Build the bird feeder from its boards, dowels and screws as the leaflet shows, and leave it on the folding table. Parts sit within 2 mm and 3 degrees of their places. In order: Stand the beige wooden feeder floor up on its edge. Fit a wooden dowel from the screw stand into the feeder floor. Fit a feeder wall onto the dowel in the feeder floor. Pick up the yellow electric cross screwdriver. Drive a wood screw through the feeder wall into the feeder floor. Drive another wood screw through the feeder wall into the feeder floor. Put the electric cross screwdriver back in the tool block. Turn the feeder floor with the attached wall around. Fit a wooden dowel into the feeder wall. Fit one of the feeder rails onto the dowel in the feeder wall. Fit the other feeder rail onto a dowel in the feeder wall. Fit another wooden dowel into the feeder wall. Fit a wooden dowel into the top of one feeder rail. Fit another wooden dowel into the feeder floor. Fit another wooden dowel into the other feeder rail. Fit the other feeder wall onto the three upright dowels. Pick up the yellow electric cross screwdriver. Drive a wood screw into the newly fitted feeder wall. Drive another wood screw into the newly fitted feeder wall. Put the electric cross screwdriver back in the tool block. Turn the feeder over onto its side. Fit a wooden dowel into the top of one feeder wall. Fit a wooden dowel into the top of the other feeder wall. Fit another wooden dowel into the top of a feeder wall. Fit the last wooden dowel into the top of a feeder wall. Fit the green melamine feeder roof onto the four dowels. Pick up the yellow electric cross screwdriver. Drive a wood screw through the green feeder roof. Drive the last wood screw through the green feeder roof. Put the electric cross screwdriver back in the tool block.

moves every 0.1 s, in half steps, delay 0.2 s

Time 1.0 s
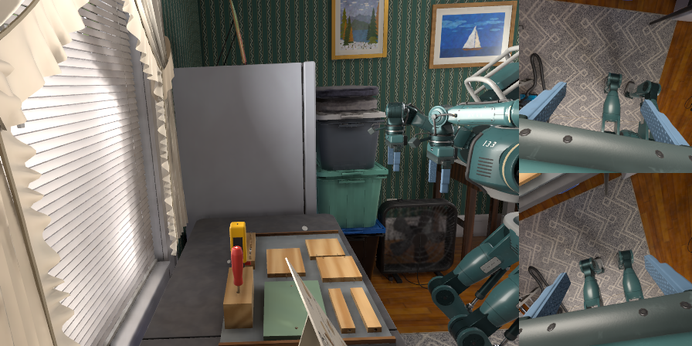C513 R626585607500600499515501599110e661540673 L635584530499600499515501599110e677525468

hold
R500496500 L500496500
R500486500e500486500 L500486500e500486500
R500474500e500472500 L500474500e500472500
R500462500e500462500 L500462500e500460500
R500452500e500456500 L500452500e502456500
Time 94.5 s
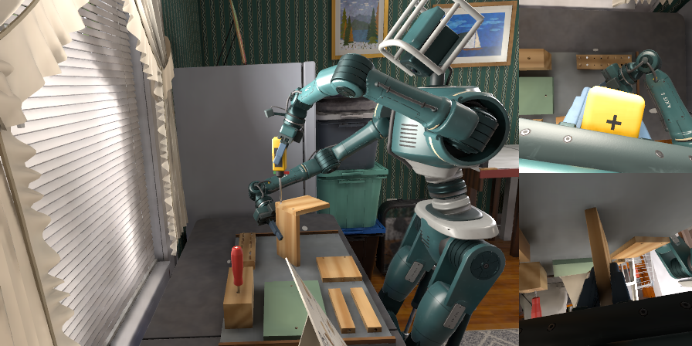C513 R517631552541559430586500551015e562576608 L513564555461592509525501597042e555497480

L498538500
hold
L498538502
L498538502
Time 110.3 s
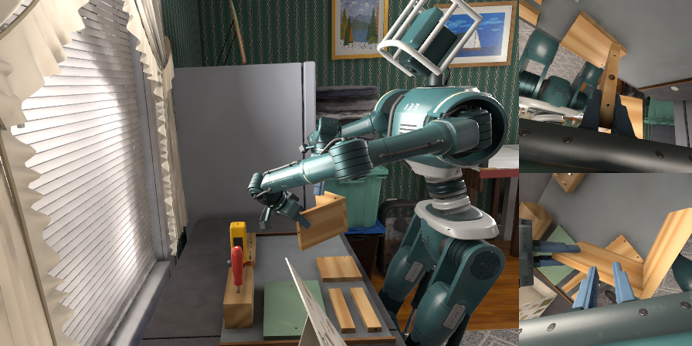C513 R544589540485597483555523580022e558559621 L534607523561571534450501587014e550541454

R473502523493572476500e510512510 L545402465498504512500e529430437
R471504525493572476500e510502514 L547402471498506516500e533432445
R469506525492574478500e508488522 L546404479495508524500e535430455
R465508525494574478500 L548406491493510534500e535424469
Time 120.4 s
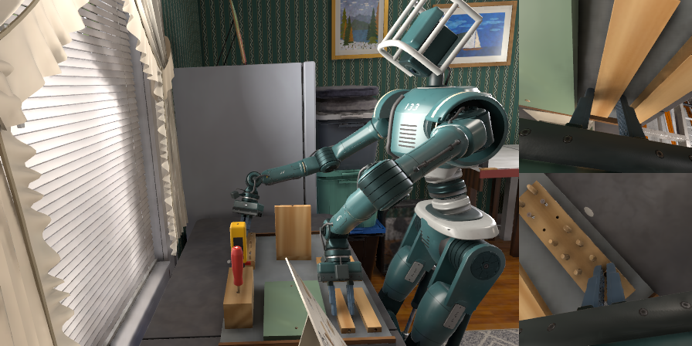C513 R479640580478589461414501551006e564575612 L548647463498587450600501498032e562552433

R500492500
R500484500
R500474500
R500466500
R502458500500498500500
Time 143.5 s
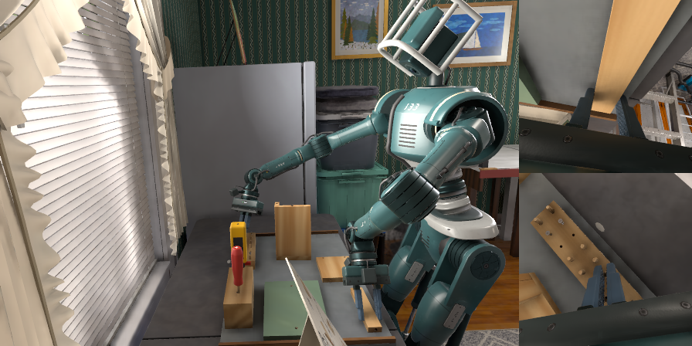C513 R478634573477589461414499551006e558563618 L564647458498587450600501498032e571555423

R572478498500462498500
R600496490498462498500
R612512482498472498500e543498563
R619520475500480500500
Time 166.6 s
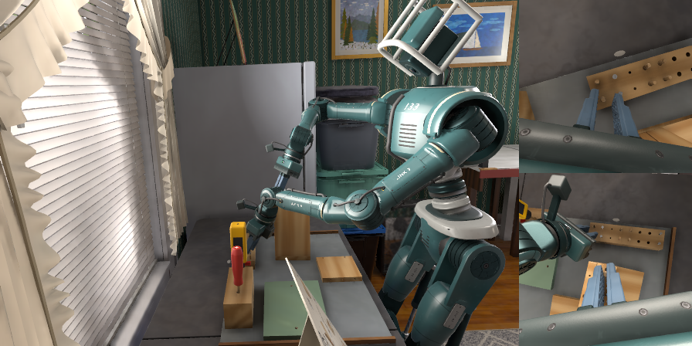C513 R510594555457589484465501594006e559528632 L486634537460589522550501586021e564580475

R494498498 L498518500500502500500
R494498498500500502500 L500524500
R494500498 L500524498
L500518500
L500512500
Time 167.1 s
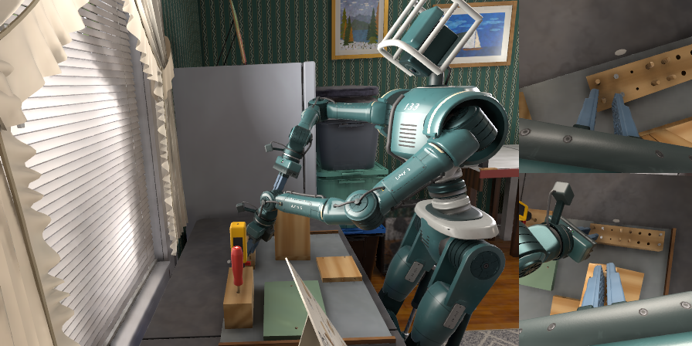C513 R509593555457589484465500594006e559528632 L486637537460589523551501586021e564580476

L500506500
hold
hold
L500500500500500500478
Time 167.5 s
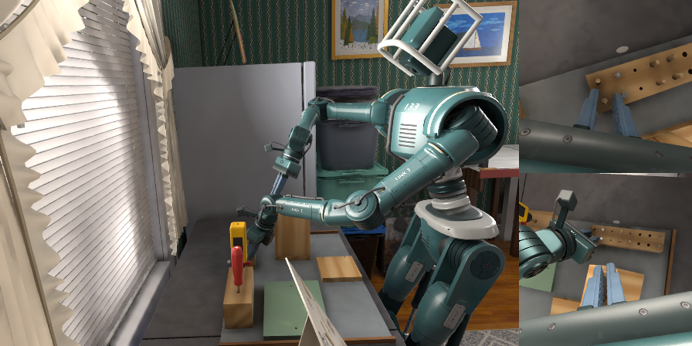C513 R508593554457589484465500594006e559528632 L486639537460589522551501586021e564581476

hold
hold
hold
hold
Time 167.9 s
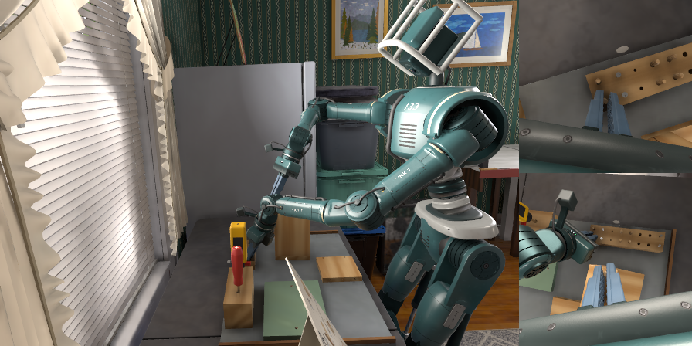C513 R509593554457589484465500594006e559528632 L486639537460589522551501586007e564581476

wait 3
R500502500502500502500
R502504500
R502510500
R500514502
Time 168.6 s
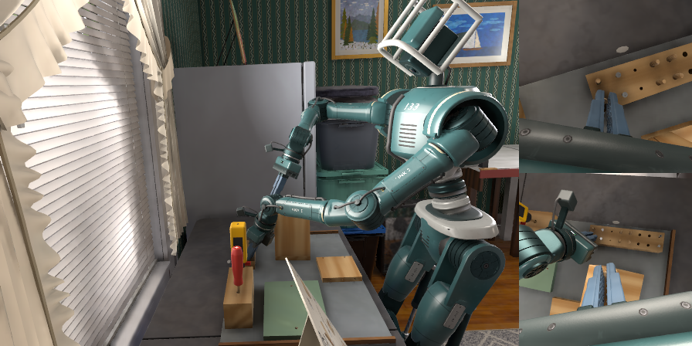C513 R509594554456588484465499594006e559528631 L486639537460589522551501586006e564581476

R498516500
R498516500
R498518500
R498518500
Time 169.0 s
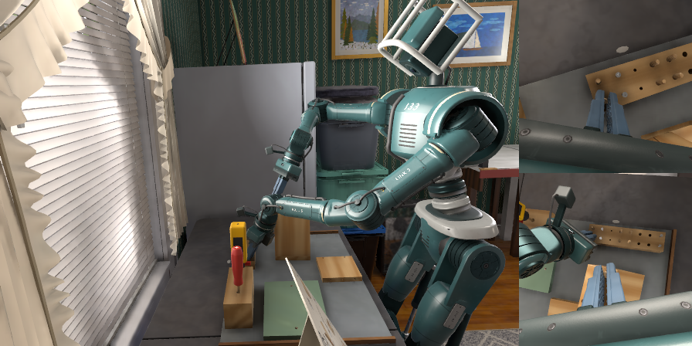C513 R509596554456588484465499594006e559529631 L486639537460589522551501586006e564581476

hold
hold
hold
R500508500500500500510
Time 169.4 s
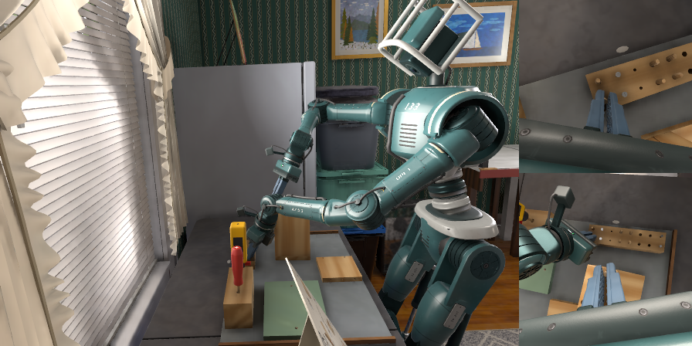C513 R508596554455588484465499594006e559529631 L486639537460589522551501586006e564581476

R500502500502500500509
R498498500
R500492500
R500484500
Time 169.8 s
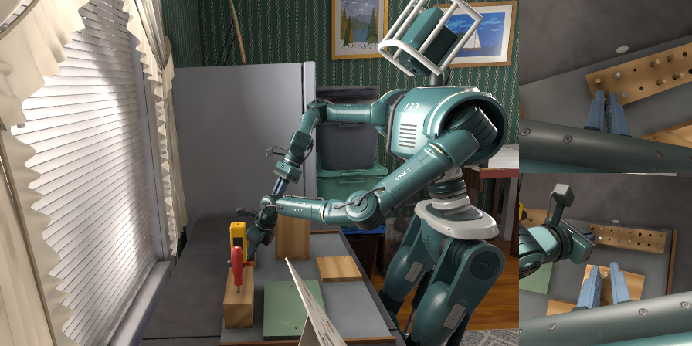C513 R508597554455588485465498594015e558530631 L486639537460589522551501586006e564581476

R500476502500500496500
R500482508509500476500
R502494512515502456500
R502500512519502446500
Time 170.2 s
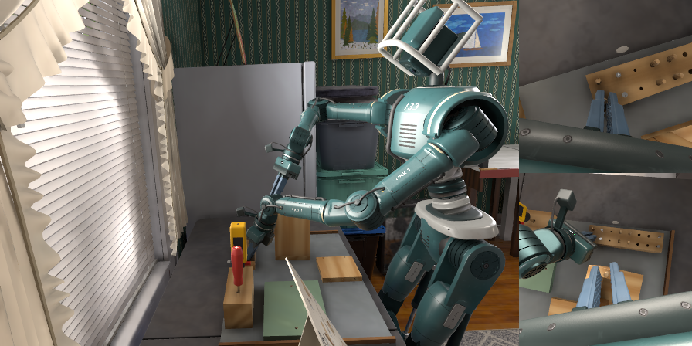C513 R508593555458589485465499594015e559528631 L486639537460589522551501586006e564581476

R502504512517500448500
R502510510513500460500
R504520506507500476500
R502526502504500490500
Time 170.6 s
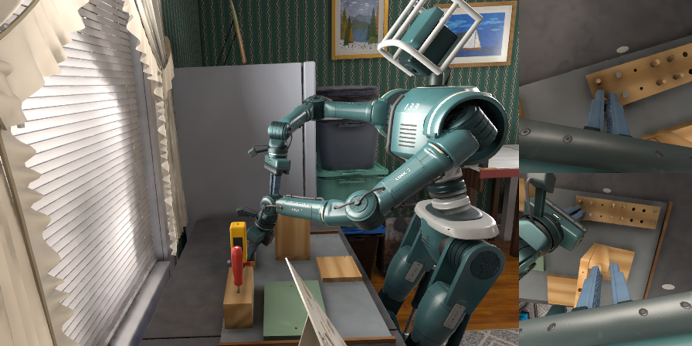C513 R509594558495600498466500594015e553526620 L486639537460589522551501586006e564581476

R502536502
R502548502
R502552504
R502554504
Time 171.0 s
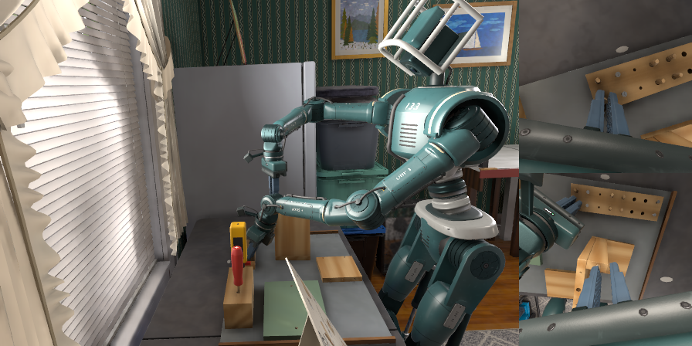C513 R509596558499600499466500594015e552527618 L486639537460589522551501586006e564580476

R502556504
R504554504
hold
hold
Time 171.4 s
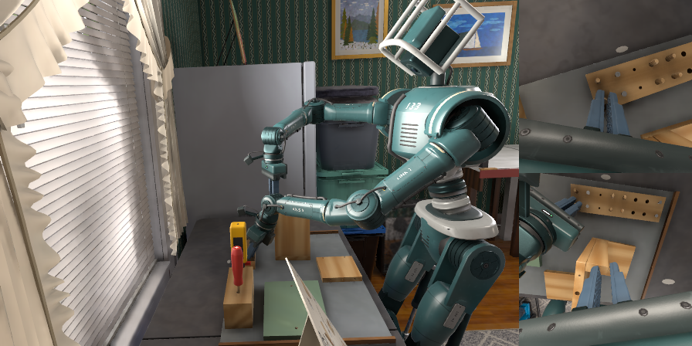C513 R509598558498600498466501594015e552529618 L486639537460589522551501586006e564580477

hold
R504538504 L496498500
R504522504e500498498 L496490500
R502496502504502498500 L496476500
R502470502502508498507 L498466500
R500454500498532500500 L502456500
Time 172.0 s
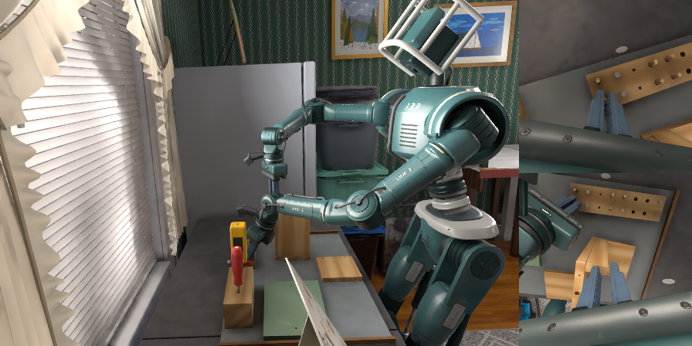C513 R509598558499600499466501594015e552527618 L486638537460589522551501586006e564581475

R498458500494558498500 L508450498
R496474500492572496500 L524436495500496500500
R496482500492576496500 L544418491500494500500
R496486498492574496500 L558410495500492500500e503496460
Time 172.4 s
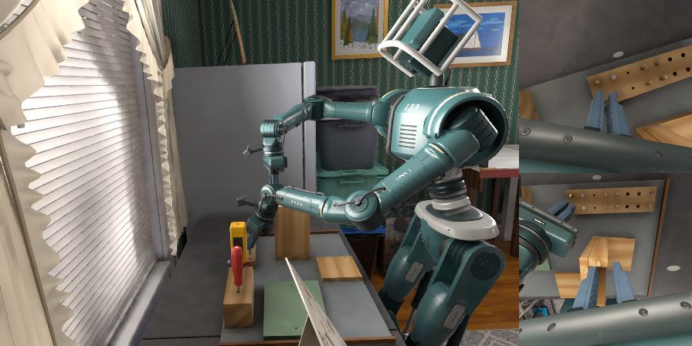C513 R509591558500600497487503599022e552525619 L487629537460589522551501586006e563580473

R496490498492572496500 L564410499500492500500
R492496500492572494500 L566414507500492498500
R492500502492574492500 L566414513500492498500
R490502502492574492500e504494506 L568414521500492498500
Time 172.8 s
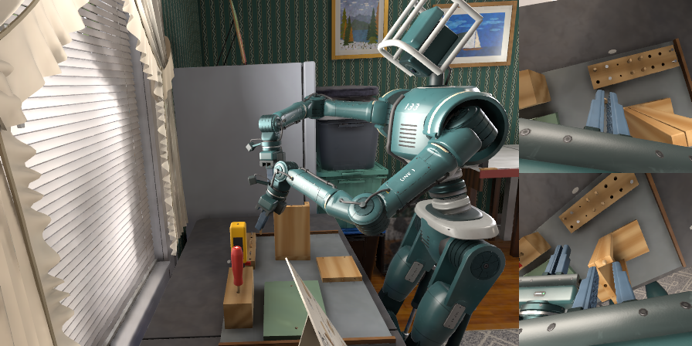C513 R508588558501600491540508591022e553524621 L497611536458588521546501589006e564579465

R490504502492572492500 L569418529500492500500
R490508502492572490500 L571428542500492500500
R490512502492574488500 L569442549500490500500
R488516502492574488500 L549490543500492500500
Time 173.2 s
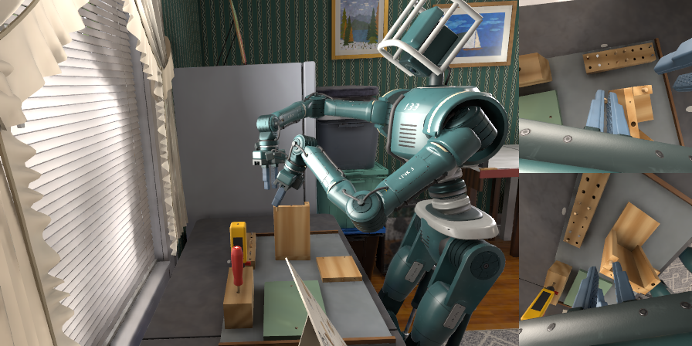C513 R506588558500599484585508552022e554523623 L513591540457588519540500592006e562577470

R486518504494572488500 L525538531500494498500
R486520502494572486500 L508548516
R486520502492572486500 L502528506
R486522504492572486500 L500512500
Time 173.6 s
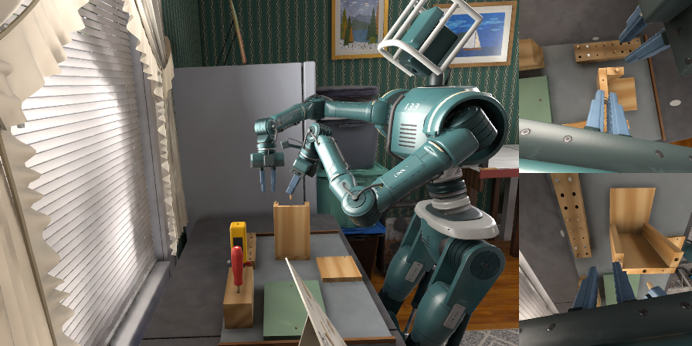C513 R503591559500598480600502507022e554525624 L522589548456588516535500594006e562578475

R484526504492572486500
R482528504492572486500e498506498
R482528504492572484500
R484528504492570484500
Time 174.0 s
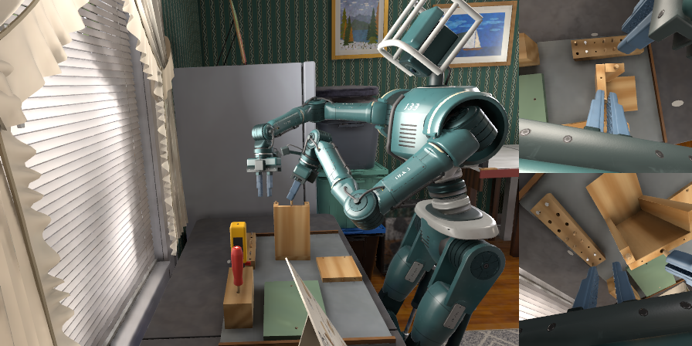C513 R500596559498597474586489451022e554528624 L522593549456588517535500594006e564580475

R484532506490570484500
R482534506490572482500
R482532506490572482500
R482534504490572480500
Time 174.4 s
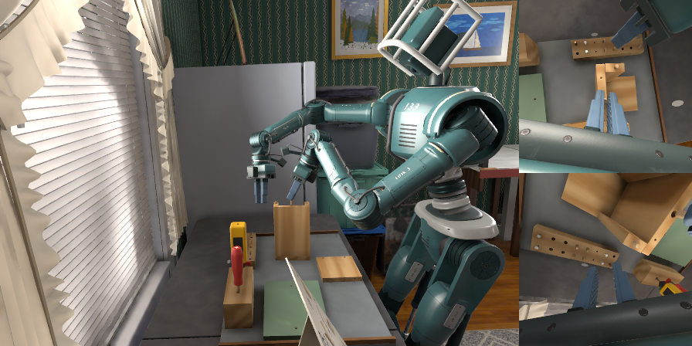C513 R497602560496595470554477419022e554530624 L522593549456588517535500594006e564580475

R482534504490572480500
R482536504490570480500
R482534504490570480500
R480534506490570480500
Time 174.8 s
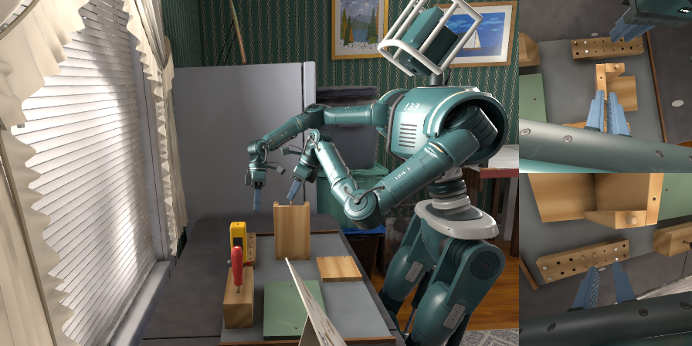C513 R493609561493594467503467406022e554534623 L522593549456588517535500594006e564580475

R480534506488570480500
R482534506488570480500e496512490
R482534506488570478500e494510486
R480532504488570478500
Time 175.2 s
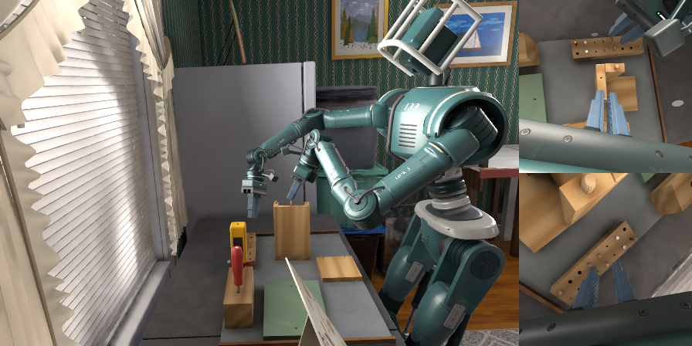C513 R489617562489592464446464424022e553538620 L522593549456588517535500594006e564580475

R482532506486570478500
R482530506486568478500
R484530506486568478500
R482528504486568478500
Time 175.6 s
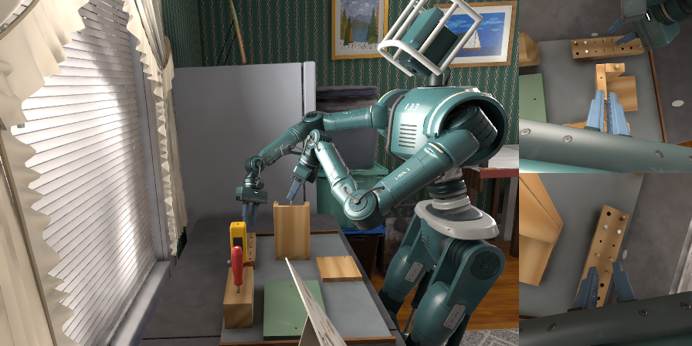C513 R485623563485591462414469459022e552541618 L522593549456588517535500594006e563580475

R484528504486570478500
R484524504484570478500
R484522506484566480500
R488520506488554482500
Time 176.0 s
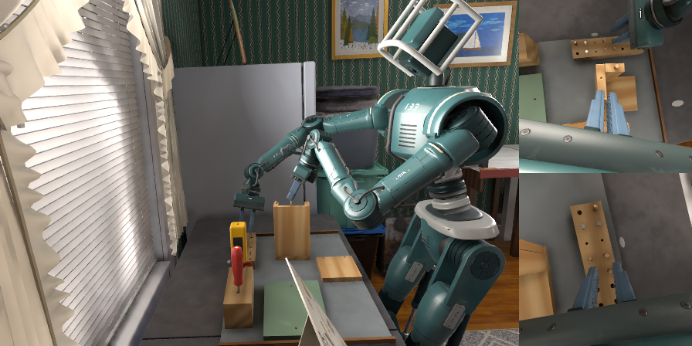C513 R481630564481590461402485515022e551545614 L522593549456588517535500594006e563580475

R490514504490540486500
R494506502
R498502500498506498500
hold
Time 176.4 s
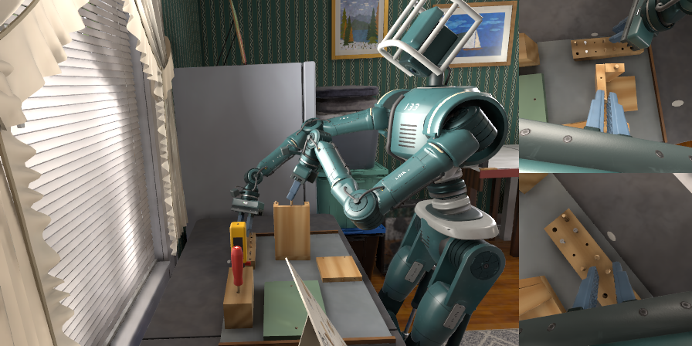C513 R479634565477589461413500549022e551547612 L522593549456588517535500594006e563580475

hold
R500508500 L498502500498498500500
R500518500 L498506500
R500526498 L500510500
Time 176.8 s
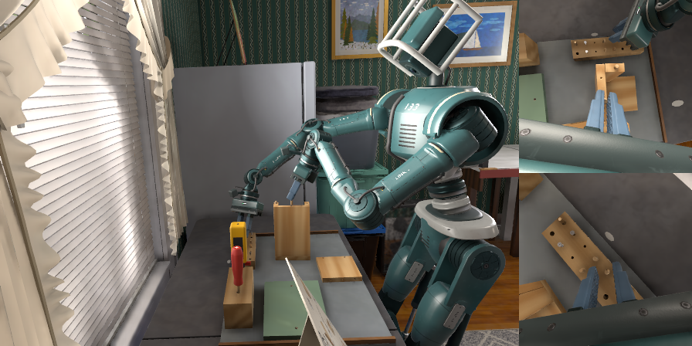C513 R479634565477589461413500550022e551547612 L522593549456588516535500594006e563580475

R500526498500500502500 L500514500
R500520500 L498516500
R500512500500500500478 L498518500
R498506500500500500500 L498520502
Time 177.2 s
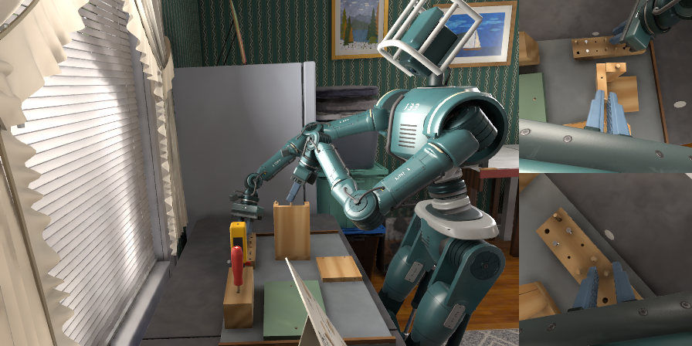C513 R479639565477589461413499550022e551551610 L522595549456589515534500594006e564580475

L498518502
L498518502
hold
hold
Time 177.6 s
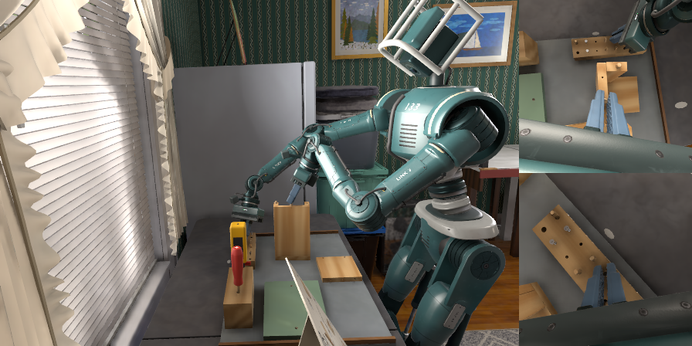C513 R479640565477589461413499550006e551552610 L522596549455588516534500594006e564581475

hold
hold
hold
hold
